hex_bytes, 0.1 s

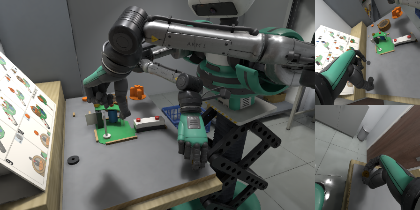R 107 397 457, 0 100 -1, 0 -1 -100, 18, tips 15 30 124, 24 63 125, 6 62 125, -9 40 61, -20 39 55. L -105 227 435, -1 100 1, 67 1 -74, 37, tips 15 -11 113, 15 -83 114, 7 -44 74, -10 -40 66, -21 -39 60. Base. Camera 440, 0 43 90, 100 1 0

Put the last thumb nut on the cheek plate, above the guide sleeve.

74E7357A88017FF6A9F678008008008008008008008008008008008008008008008008008008008008009D0800800800800800800800800800800800800800800800800800800
